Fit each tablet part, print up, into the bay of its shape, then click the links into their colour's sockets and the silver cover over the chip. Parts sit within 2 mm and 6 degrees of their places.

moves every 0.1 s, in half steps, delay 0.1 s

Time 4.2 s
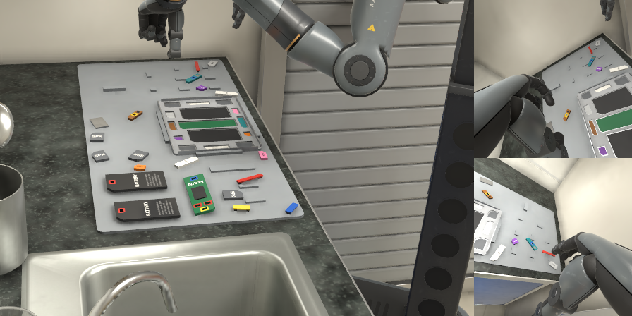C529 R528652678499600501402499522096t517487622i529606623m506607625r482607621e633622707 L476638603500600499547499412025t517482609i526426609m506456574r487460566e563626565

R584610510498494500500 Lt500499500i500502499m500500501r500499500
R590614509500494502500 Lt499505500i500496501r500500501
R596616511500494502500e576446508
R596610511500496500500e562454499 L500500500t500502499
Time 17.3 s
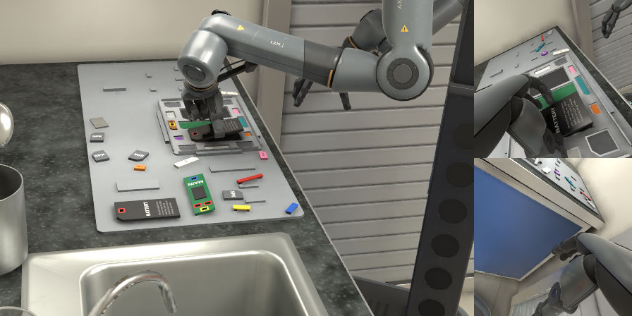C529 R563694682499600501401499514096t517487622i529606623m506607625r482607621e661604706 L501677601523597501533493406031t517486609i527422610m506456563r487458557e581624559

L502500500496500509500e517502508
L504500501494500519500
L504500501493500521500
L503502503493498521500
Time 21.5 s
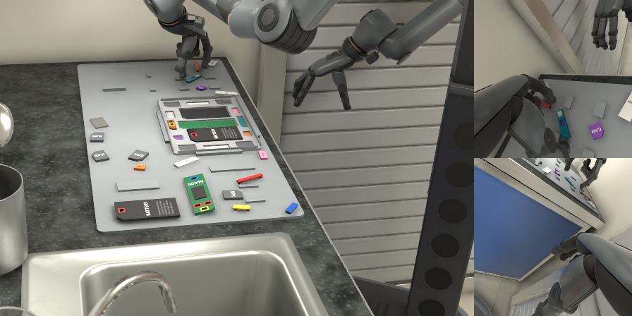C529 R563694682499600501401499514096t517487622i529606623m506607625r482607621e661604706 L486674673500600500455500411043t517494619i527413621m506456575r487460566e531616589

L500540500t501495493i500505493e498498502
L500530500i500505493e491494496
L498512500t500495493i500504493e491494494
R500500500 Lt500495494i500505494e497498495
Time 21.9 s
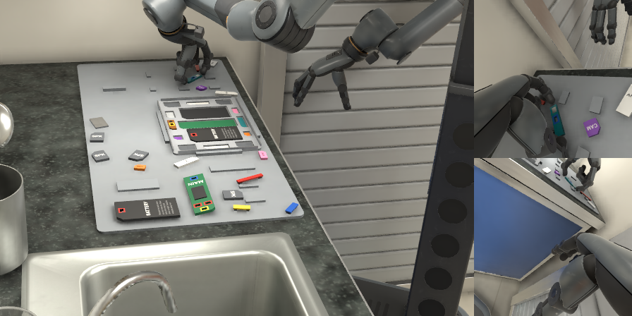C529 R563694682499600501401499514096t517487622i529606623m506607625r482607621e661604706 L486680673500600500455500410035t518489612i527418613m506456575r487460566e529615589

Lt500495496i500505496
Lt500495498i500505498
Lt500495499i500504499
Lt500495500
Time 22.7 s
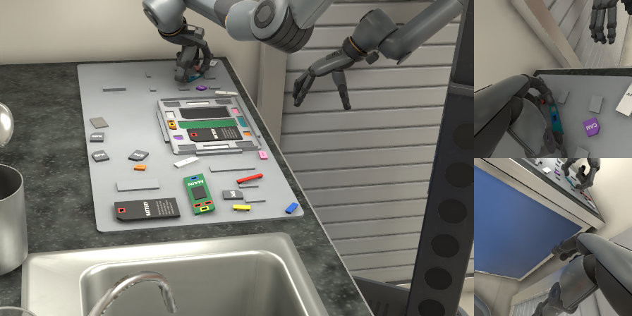C529 R563695682499600501401499514096t517487622i529606623m506607625r482607621e661604706 L486679673500600500456500410028t517484608i527423609m506456573r487460565e530615588

L515476468500488500500i499506498m500500497r500500497
L526474446500478498500m500500497r500500497
L537476426498468498500
L546484412498464498500m500500497r500500497
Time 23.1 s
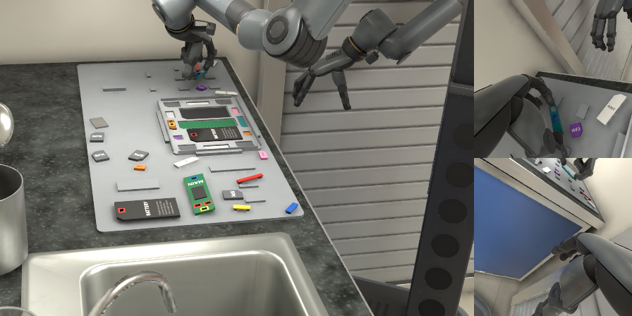C529 R563695682499600501401499514096t517487622i529606623m506607625r482607621e661604706 L491674662501600499471500404028t517484608i527423609m506456569r487460561e539620574

L549494406498462498500
L550502404497460497500
L548502404497460497500m500500497r500499498
L548502404497460497500
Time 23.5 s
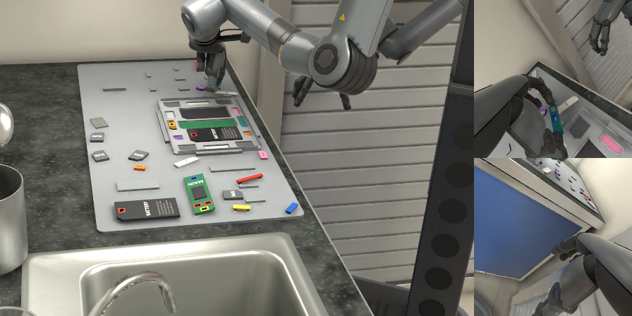C529 R563694682499600501401499514096t517487622i529606623m506607625r482607621e661604706 L501673644502600499497499400028t517484608i527423609m506456567r487460559e554622559

L549502406497460497500e610484446
L545508414496464499500m500499498r500499499e607480460
L539516423496468499500
L529520443496476499500
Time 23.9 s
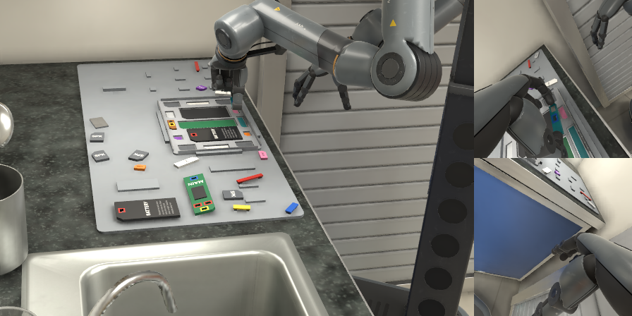C529 R563694682499600501401499514096t517487622i529606623m506607625r482607621e661604706 L512674622504600497528496404028t517484608i527423609m506455564r487458557e583617545

L516520465496486499500
L507514485498494500500
hold
L500500500
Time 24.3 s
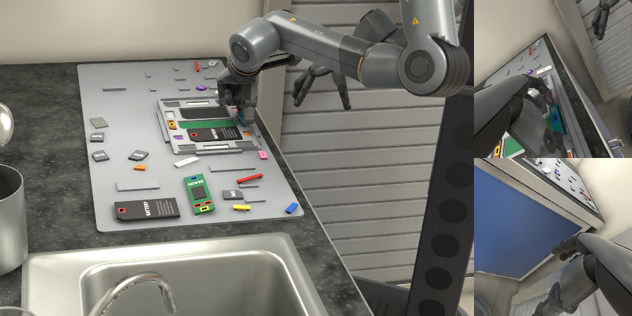C529 R563694682499600501401499514096t517487622i529606623m506607625r482607621e661604706 L514677617505600496534495406028t517484608i527423609m506455563r487458557e588615544

hold
hold
L500502500500500510500
L500504500498500518500
L502506500499500514500
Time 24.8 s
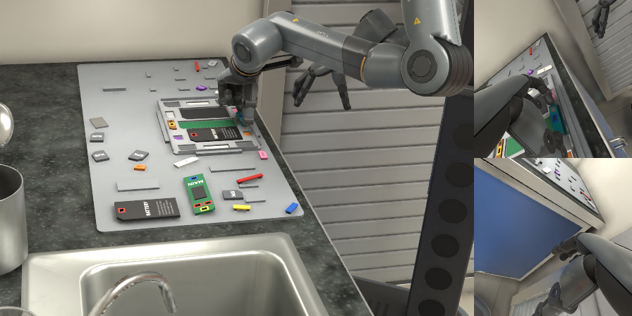C529 R563695682499600501401499514096t517487622i529606623m506607625r482607621e661604706 L514678617498600496535497406028t517484608i527423609m506455563r487458557e591615544

L500508500
L500510500
L498508500
L502504502
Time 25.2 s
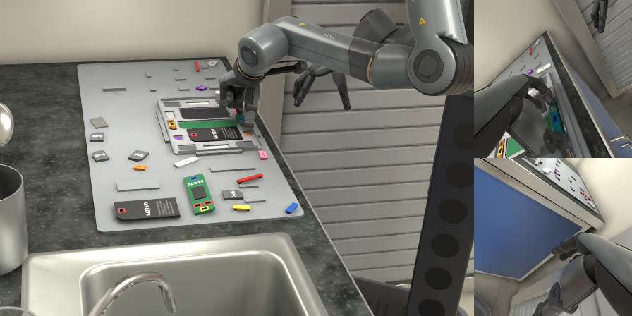C529 R563694682499600501401499514096t517487622i529606623m506607625r482607621e661604706 L514679617495600496535498406028t517484608i527424609m506455563r487458557e592615544

L503502505
L502504502506500493500
L500504500513500488500
L498502500510500492500
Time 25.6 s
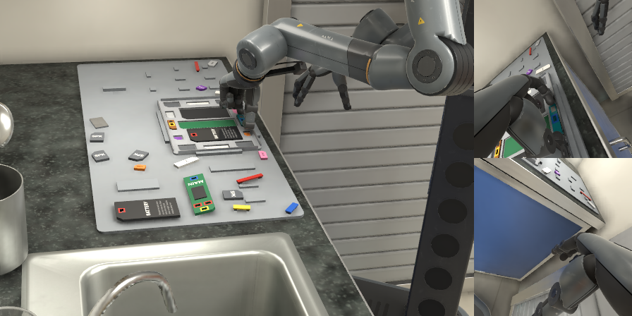C529 R563694682499600501401499514096t517487622i529606623m506607625r482607621e661604706 L515680618500600500535501406029t517484608i527424609m506455563r487458557e590615543

hold
hold
L500502500t501495499i500504499r500499499
Lt500498500i500501500r500499500
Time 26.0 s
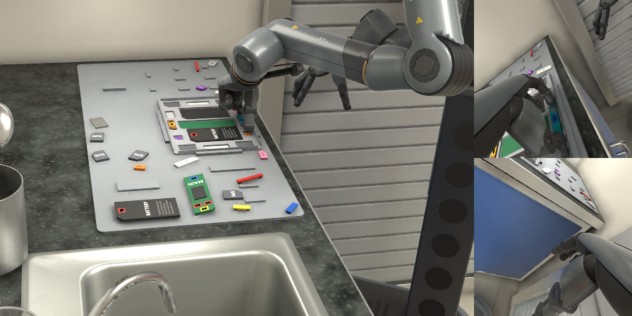C529 R563694682499600501401499514096t517487622i529606623m506607625r482607621e661604706 L514680618501600502535501406029t517484608i527424609m506455563r487458557e590614543

L498502500t500501500i500499500r500501500
L498500500t500502500r500501501
L500496500t500503502i500498501
L498490498500502500500i500498501
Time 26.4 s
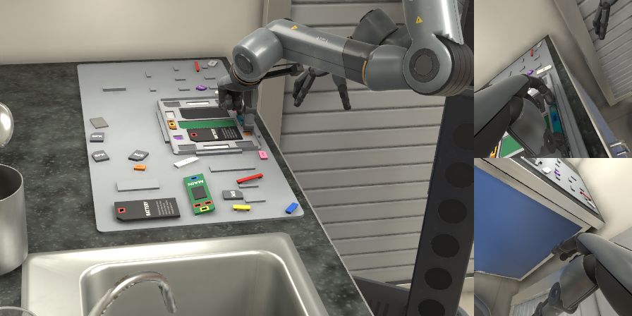C529 R563695682499600501401499514096t517487622i529606623m506607625r482607621e661604706 L514680618501600502535501406031t517486609i527423609m506455563r487458557e590614542

L488480489500504500500t500501501m500501504r500501503
L472474478500508500500m500500506r500501505
L451474461500516500500t500499499m500499507r500501505e449486470
L434476445498522500500m500500506r500500506e432480465
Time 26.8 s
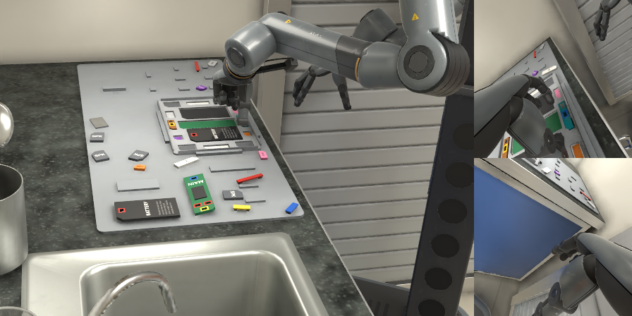C529 R563694682499600501401499514096t517487622i529606623m506607625r482607621e661604706 L508675613501600502528501404032t517487609i527421610m506455569r487459562e583612538

L422482434498524500500m500501505e421476466
L417488431500526500500m500501504r500500503e418478474
L415492430500528500500e418480484
L415496430500528500500
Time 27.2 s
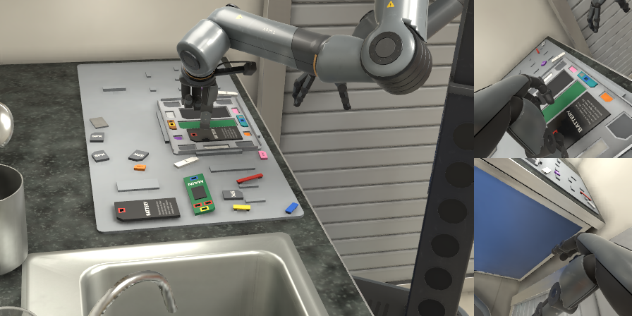C529 R563694682499600501401499514096t517487622i529606623m506607625r482607621e661604706 L491672598501600501508501400031t517486609i527421610m506456574r487460566e566608532

L415498430500526500500r500500501
L417500431498526500500
L424506436498524502500
L434512445500522502500
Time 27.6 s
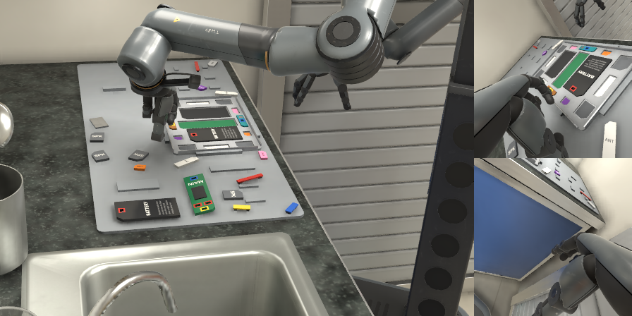C529 R563694682499600501401499514096t517487622i529606623m506607625r482607621e661604706 L473672583501600501489501401031t517486609i527421610m506456575r487460567e548604534

L452518459500516500500
L469518475498510500500
L486512489
hold
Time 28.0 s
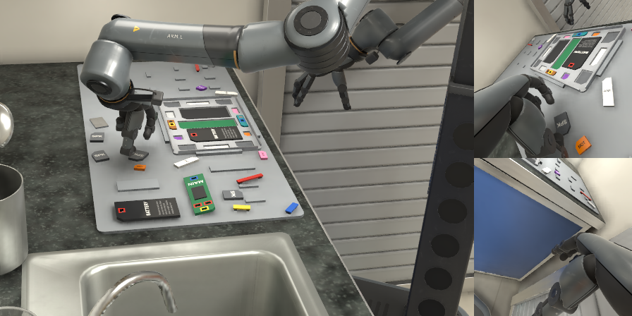C529 R563695682499600501401499514096t517487622i529606623m506607625r482607621e661604706 L465676576501600501480501402031t517486609i527421610m506456575r487460567e539603539

hold
hold
L500516498t500497499i500503499
L500530500t500495499i500505499
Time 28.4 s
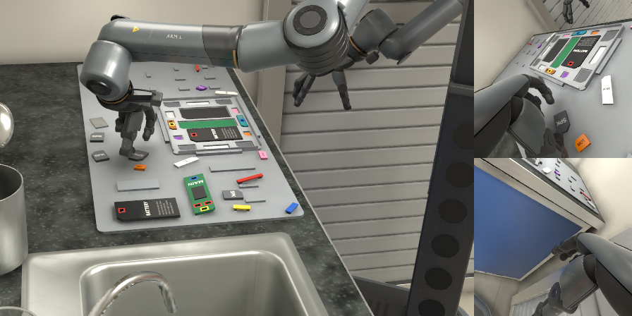C529 R563694682499600501401499514096t517487622i529606623m506607625r482607621e661604706 L465677576501600500480500402030t517486609i527422610m506456575r487460567e539603539

L500526502
L498512500t500495500i500505500
L500504500t500496500i500505500
Li500505500
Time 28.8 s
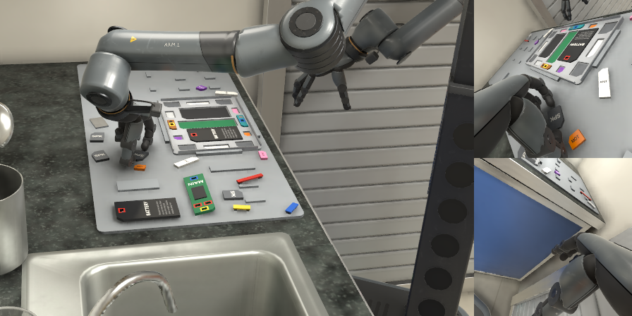C529 R563694682499600501401499514096t517487622i529606623m506607625r482607621e661604706 L465681576501600500480500402021t518480608i526428609m506456575r487460567e538604541

Lt500498500i500505500
Lt500498500i500505500
Lt500497500i500505500
Lt500501499i500501499
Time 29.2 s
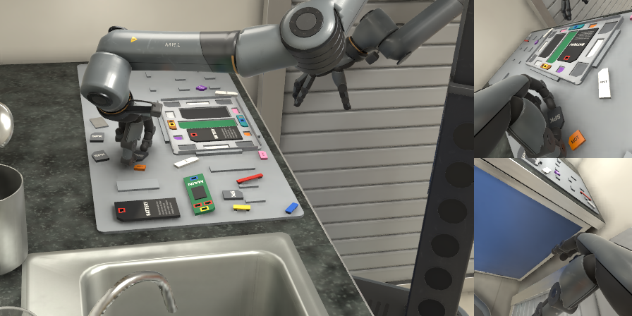C529 R563694682499600501401499514096t517487622i529606623m506607625r482607621e661604706 L465681576501600500480500402017t518478608i526433609m506456575r487460567e538604541

L500496500t500499499i500502499m500500499r500500499
L502490500500502500500t500497498i500503498m500500497r500500497
L509482504498512502500
L521476509498524502500t500495499i499505499m500500497r500500497
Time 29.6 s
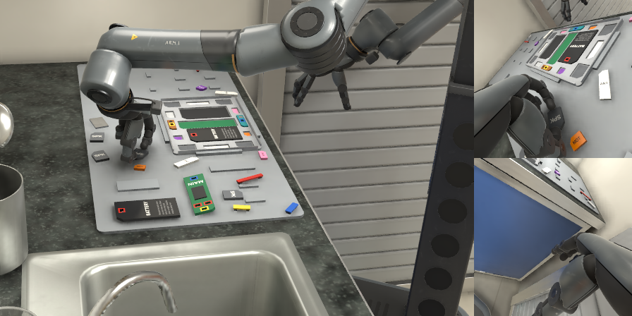C529 R563695682499600501401499514096t517487622i529606623m506607625r482607621e661604706 L465679576500600500478500402016t517477608i526433609m506456573r487459565e539604540

L537472516496542501500i499506498m500500497r500500497
L550474523492560500500m500500497r500500497
L557484529490572500500m500500497r500500497
L561494530488576497500
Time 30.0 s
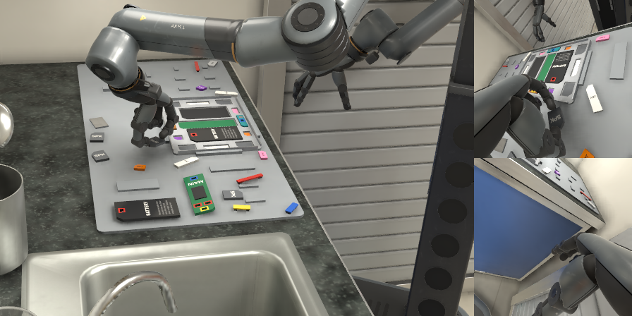C529 R563694682499600501401499514096t517487622i529606623m506607625r482607621e661604706 L476673581498600495439494421016t517477608i526433609m506456569r487459561e538601538

L559508529488572497500m500500497r500500497
L552516526491564496500
L539520519493546496500
L524516511497528497500m500500497r500499498
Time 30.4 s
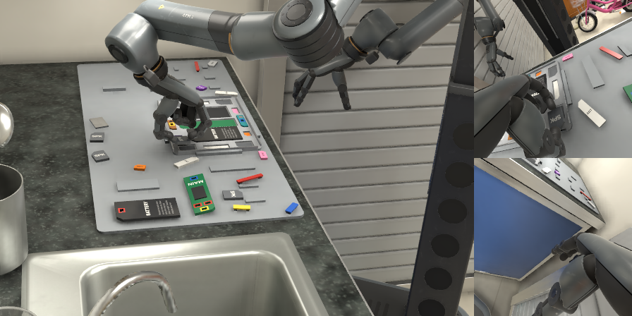C529 R563694682499600501401499514096t517487622i529606623m506607625r482607621e661604706 L487676586496599489410492457016t517477608i526433609m506456566r487459558e536602540

L513510505498514498500
hold
Lt501496498m500499499r500498499
hold
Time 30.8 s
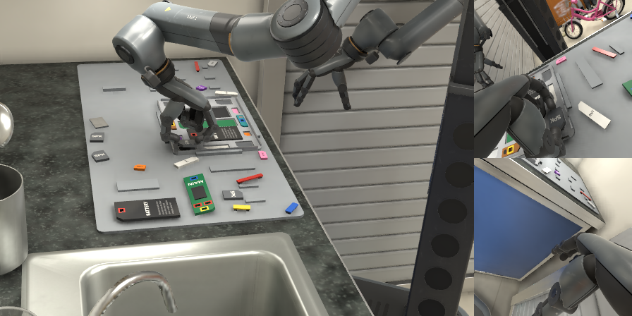C529 R563694682499600501401499514096t517487622i529606623m506607625r482607621e661604706 L489677586496599489407492463016t517477608i526433609m506456563r487458556e535602541

hold
L500506500
L500512500500498498500
L500510500
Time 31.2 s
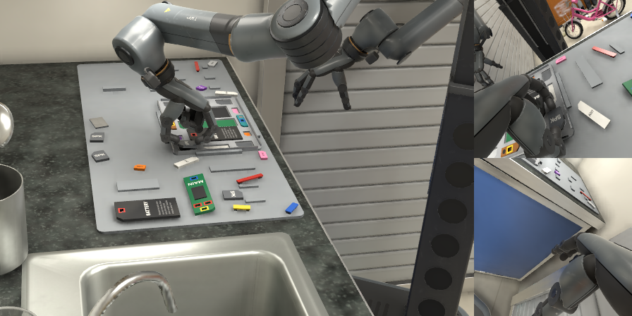C529 R563694682499600501401499514096t517487622i529606623m506607625r482607621e661604706 L489679586497599489408493462016t517477608i526433609m506455563r486457556e535603541

L500506500500498500500
L503504503
L505502505
L503502503508500502500
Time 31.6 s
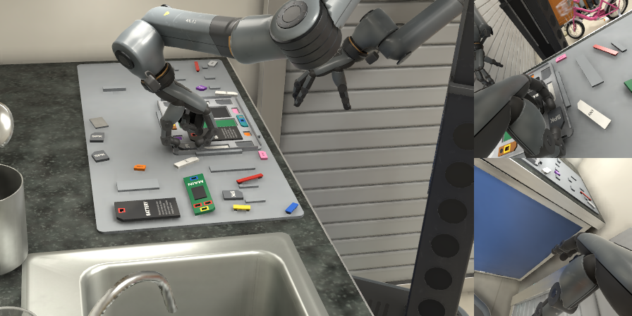C529 R563694682499600501401499514096t517487622i529606623m506607625r482607621e661604706 L489680587497599489408493462016t517477608i526433609m506455563r486457556e536603542

L500500500514502503500
L500500498510500502500
hold
L500500500500500500500
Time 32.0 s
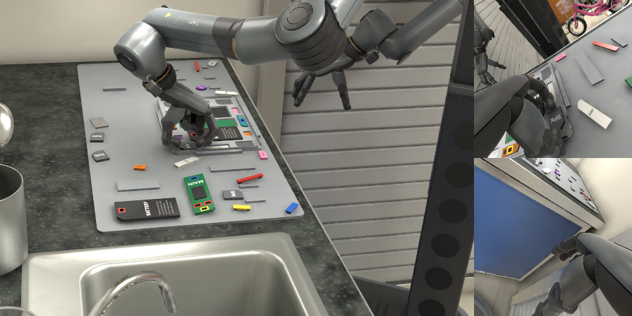C529 R563694682499600501401499514096t517487622i529606623m506607625r482607621e661604706 L489680587495600495408494461016t517477608i526433609m506455563r486457556e537603540

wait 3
Lt501497499
L498502498t500499499i500502499
Lt500501500i500499500
hold
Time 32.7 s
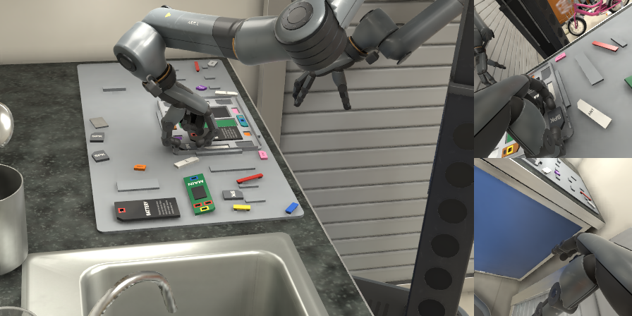C529 R563694682499600501401499514096t517487622i529606623m506607625r482607621e661604706 L489680587495600495408494462016t517477608i526433609m506455563r486457556e537603540

L500496500t500503500i500498500
L498488498i500498500
L488480487500506498500t500501500i500498500m500501503r500501503
L475476474502512498500t500499500m500500506r500502506
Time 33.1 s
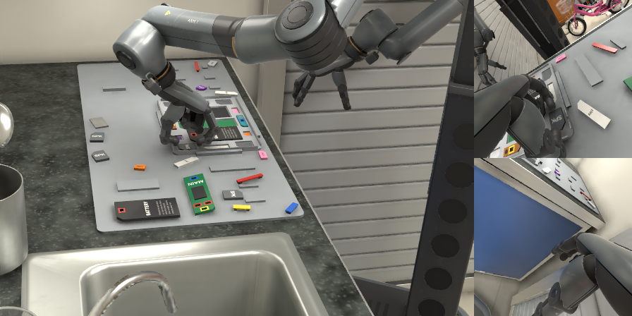C529 R563694682499600501401499514096t517487622i529606623m506607625r482607621e661604706 L488677586496600495407494463020t517479608i526431609m506455563r486457557e537602539

L453474453503520497500m500500506r500503506
L438476435503526495500m500500506r500502507
L433486430503528495500m500500505
L439502433503526495500m500501505e448476530
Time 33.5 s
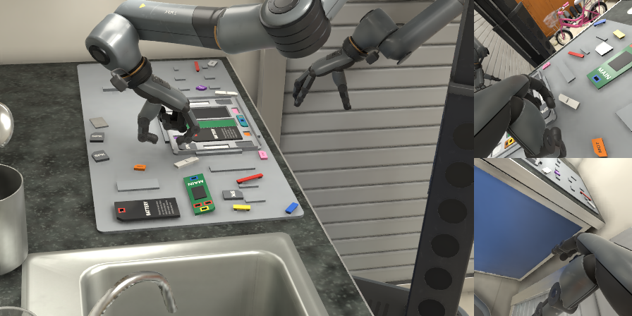C529 R563694682499600501401499514096t517487622i529606623m506607625r482607621e661604706 L476673573498600499402498480019t517478608i526430609m506456571r487460565e528597542

L453512451501520496500r500500502e453476529
L470516469500514498500
L485512484m500500501
hold
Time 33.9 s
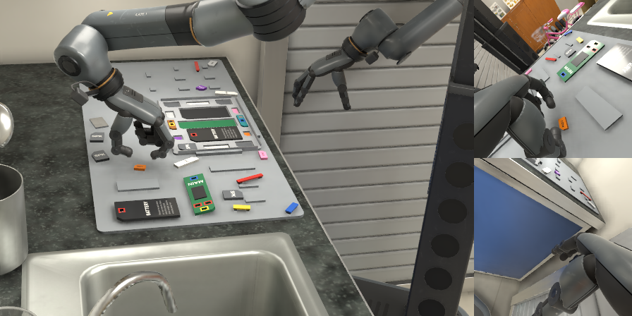C529 R563695682499600501401499514096t517487622i529606623m506607625r482607621e661604706 L469675565501600501400501491018t517478608i526430609m506456574r487460567e521594548

hold
hold
L500516500t500497500i500503500
L500530500t500495500i500506500
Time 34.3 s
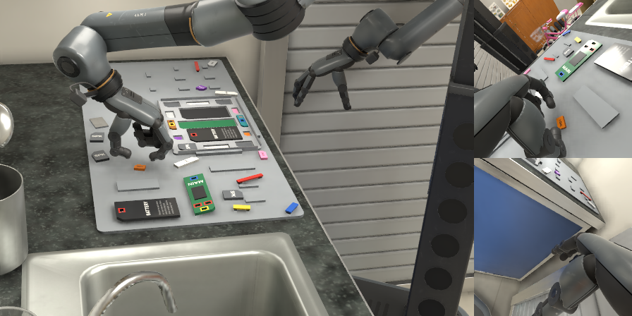C529 R563694682499600501401499514096t517487622i529606623m506607625r482607621e661604706 L469677565501600500400501491017t517477608i526431609m506456575r487460567e521594548

L500526502
L500514500i500506500
L500506500t500498500i500506500
Li500506500
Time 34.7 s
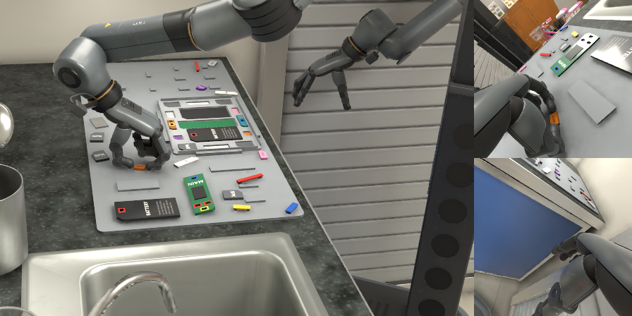C529 R563694682499600501401499514096t517487622i529606623m506607625r482607621e661604706 L469681565501600500400501491009t517473608i525438610m506456575r487460567e520596551

Lt500497499i500506499
Lt500497499i500501499
Lt500499499i500502499
L500500500t501498499i500504498m500500497r500500497
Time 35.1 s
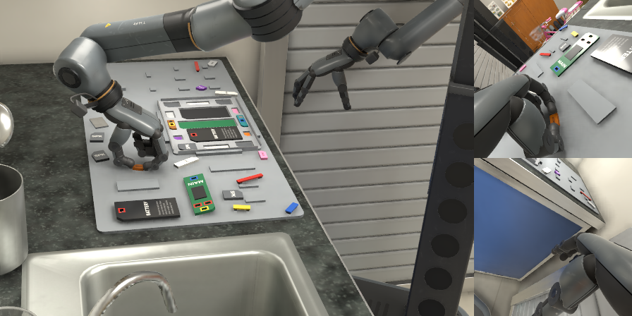C529 R563695682499600501401499514096t517487622i529606623m506607625r482607621e661604706 L468681565501600500400501491006t517471608i525441609m506456575r487460567e520596551

L500496500
L502490502500498500500t501496499i500506498m500500497r500500497
L512482511500486500500t500495498m500500497r500500497
L528476522500470498500m500500497r500500497
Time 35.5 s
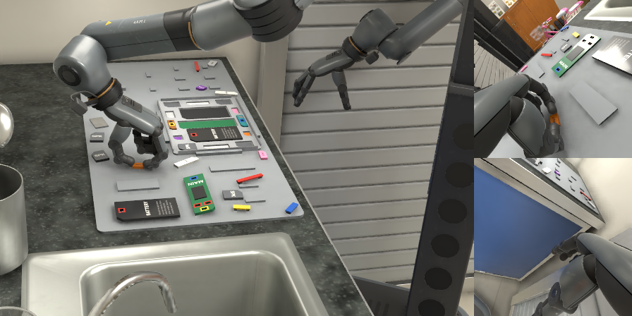C529 R563695682499600501401499514096t517487622i529606623m506607625r482607621e661604706 L469679566501600500401501486006t518472608i525442610m506456571r487460563e522595548

L548472535503450497500m500500497r500500497
L565474549503430497500
L577482558503416495500i500506497m500500497r500500497
L582492565504408493500e596502433
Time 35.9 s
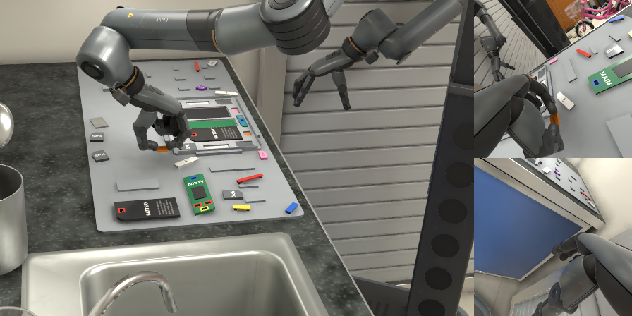C529 R563695682499600501401499514096t517487622i529606623m506607625r482607621e661604706 L480674575502600501414502449006t517471608i525442610m506456568r487460560e531596539

L584498565504406493500
L584500567504406493500m500500497r500499499
L584500565502406490500
L584502565502406490500
